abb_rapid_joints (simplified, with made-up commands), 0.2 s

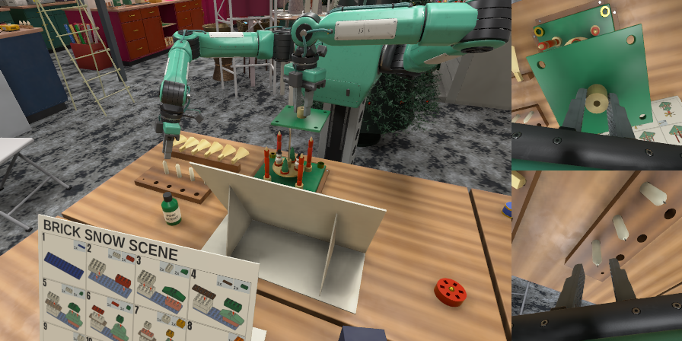R joints 97 50 -106 89 -102 75 -103, 696 -372 102, 24 -17 -96, 57 82 0, 33. L joints 115 24 -99 103 113 -87 59, 520 41 275, 0 1 -100, 30 95 1, 27. Torso joints 523. Base. Camera 1243 337 606, -69 -44 -57, -52 85 -3
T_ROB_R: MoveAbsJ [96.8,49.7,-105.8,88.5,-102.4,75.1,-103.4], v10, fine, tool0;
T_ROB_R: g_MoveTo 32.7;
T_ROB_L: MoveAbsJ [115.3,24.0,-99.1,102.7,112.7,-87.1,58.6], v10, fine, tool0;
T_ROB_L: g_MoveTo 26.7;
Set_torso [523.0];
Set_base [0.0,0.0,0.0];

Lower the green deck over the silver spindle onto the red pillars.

T_ROB_R: MoveAbsJ [96.9,49.7,-105.8,88.5,-102.4,75.2,-103.4], v10, fine, tool0;
T_ROB_L: MoveAbsJ [115.1,20.2,-98.5,101.8,113.0,-86.2,61.5], v200, fine, tool0;
T_ROB_L: g_MoveTo 17.3;
Set_torso [522.1];
Set_base [0.0,0.1,0.0];
